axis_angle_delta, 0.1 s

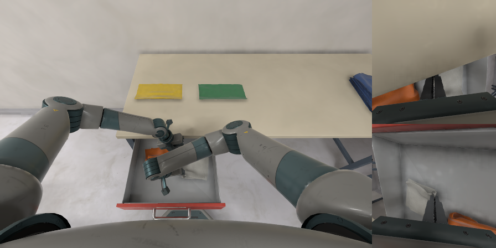R 381 22 697, 22 -40 -89, 0 91 -41, 3. L 485 21 695, -9 -40 -91, 0 -91 41, 4. Base. Head 0 55. Camera 128 1 1509, 57 0 -82, 0 -100 0

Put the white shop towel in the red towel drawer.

right position: 0.0 0.0 0.0; rotation: -0.66 0.75 0.00 0.1; gripper: 1.8
left position: 0.1 0.1 -0.1; rotation: -0.67 0.74 -0.05 0.1; gripper: 0.9
base: 0.0 0.0 0.0
